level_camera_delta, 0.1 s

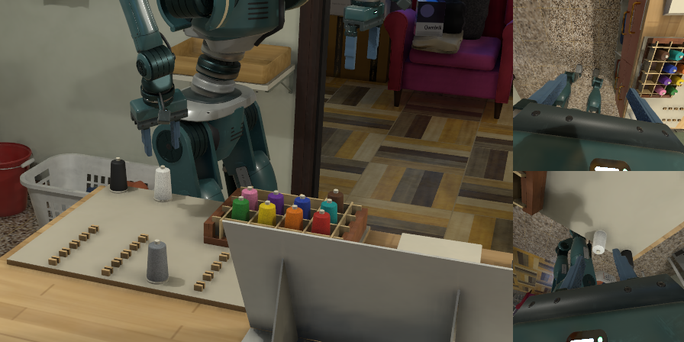R -184 618 1735, 2 95 30, -89 16 -43, 51. L 249 448 1880, 0 100 0, -51 0 -86, 110. Base. Camera 772, 1 36 93, 100 -3 0

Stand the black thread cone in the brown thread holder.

R454505532507511509500 L500500500 B500500500
